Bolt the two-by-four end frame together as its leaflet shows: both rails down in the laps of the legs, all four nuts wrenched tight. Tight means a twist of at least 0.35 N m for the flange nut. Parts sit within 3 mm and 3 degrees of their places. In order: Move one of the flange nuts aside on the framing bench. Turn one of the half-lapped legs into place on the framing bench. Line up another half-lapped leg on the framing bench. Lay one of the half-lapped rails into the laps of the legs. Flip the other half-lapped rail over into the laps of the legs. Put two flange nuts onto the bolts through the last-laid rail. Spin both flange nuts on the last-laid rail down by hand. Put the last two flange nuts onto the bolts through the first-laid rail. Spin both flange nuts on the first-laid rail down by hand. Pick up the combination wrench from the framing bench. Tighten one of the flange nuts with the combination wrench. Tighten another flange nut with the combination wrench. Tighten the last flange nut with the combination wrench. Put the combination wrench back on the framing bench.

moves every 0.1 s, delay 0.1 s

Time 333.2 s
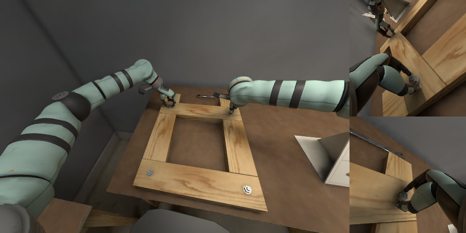C547 R567603346500600500564500577015t513520604i514558605m505537556e600536274 L490602360500600500401500513013t513479605i513443605m506464558e422557308

R500497498500455500500m500500502 L499496498500454500500m500500502
R501497498501453501500m500500502 L499496498500453500500m499500502
R501498499501453501500m500500502 L500498498500454499500
R501499500501453500500 L501499498500454499500
R501498500500453501500 L500499499500453500500
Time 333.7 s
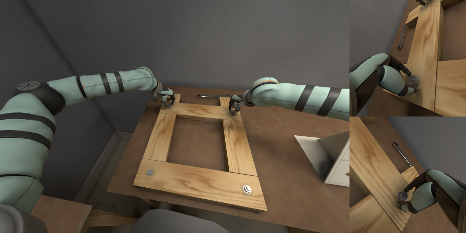C547 R567603346500600499488501599015t513520604i513558605m505537561e612540265 L489602360499600500423499436014t513480605i513442605m505464562e412545305

R500498500500453501500m500500501 L499499499500453500500
R499498500501453501500 L499498499500452500500
R499498499501453501500 L500498499500452501500
R500500499500453501500 L500500498500453501500
R499501499500457500500 L499501498500456501500e542492508
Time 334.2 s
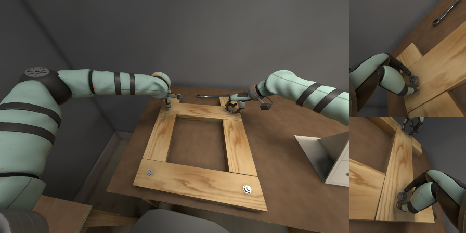C547 R567602346500600500415500552015t513520604i513558605m505537562e610552267 L489602360501600499503499400014t513480605i513442605m505464562e423538308

R498500498500473500500 L499500499500472502500
hold
R499498498500499499500
L499498497500500500500
hold
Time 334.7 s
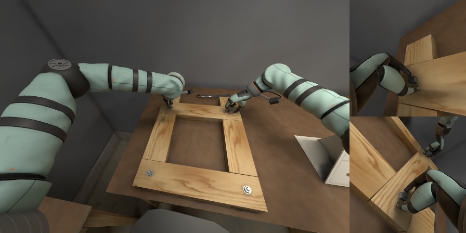C547 R566603346499600500401499513015t513520604i513558605m505537562e602556274 L489602360500600500544500410014t513480605i513442605m505464562e434535309

Rt500502500i500497500 Lt500496500i500502500
Rt500504500i500495500 Lt500494500i500504500
Rt500504500i500495500 L500498499
Rt500504500i500495500 Lt500495500i500504500
Rt500504500i500494500 Lt500500499i500504500
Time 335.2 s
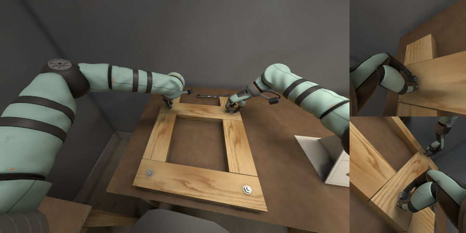C547 R566603346500600500401500513010t513523604i513555606m505537562e601556274 L489602360500600500544500410009t513475605i513445605m505464562e434535310

Rt500501500i500497499 Li500504500
Rt500504499i501494498m500500499 Lt500501500
Rt500505498i501493497m500500497 Lt500494499i500503499
Rt500507498i501493498 Lt501489498i501507498m500500498
Rm500500497 Lt501487496i501510496m501500497
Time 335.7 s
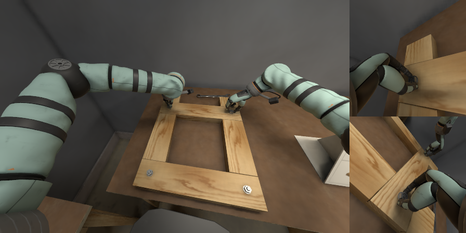C547 R566603346500600500401500513006t513525604i513551605m505537560e602556274 L489602360500600500544500410006t513475604i513448605m505464562e434535310

R500499498500502500500t501507499m500500497 L499499499500502500500t501488497
R500499499500513500500t501506499 L499499499500513500500i502511497m500500497
R500499499500525500500 L500498499500525500500i502510497
R500499498500531500500 L500498499500531500500m500500497
R500499499500532500500 L500499500501532499500
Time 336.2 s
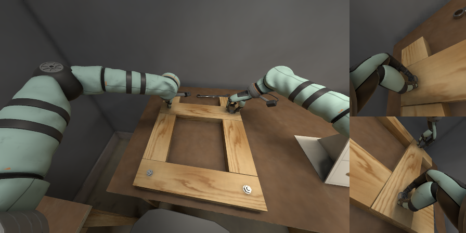C547 R566603346500600500405500533006t512525604i513551605m505537557e606555271 L489602360499600500526500403004t513473604i513448605m505464558e429537309

R500499499500532500500 L500499500501531499500
R500499499501532500500 L500498500500531500500m500500498
R501499499501531501500 L500498500500531500500
R501499498500531501500t502507498i501493498m500500499 L500498500500531499500e486505495
R500499498500531500500t502508498i501492498m500500498 L500498500500531499500t500488496m500499498
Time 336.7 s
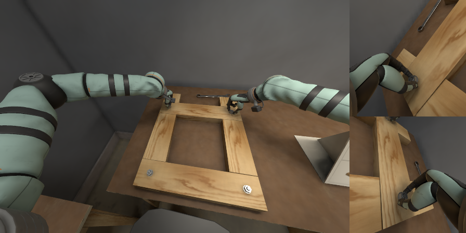C547 R567603347500600500446500584006t512526604i513551605m505537557e614548264 L490603360499600500461500408005t513473605i514449605m506463555e416541306

R500499498500531500500 L500498500500531499500
R500499498500532500500t502509497i501490497m500500498 L501498499500531499500
R500499499500532500500t502510497i502488496 L501499499500531499500
R500500499500531500500 L501498500500531500500
R500499498500531499500m500501498 L501498500500532500500
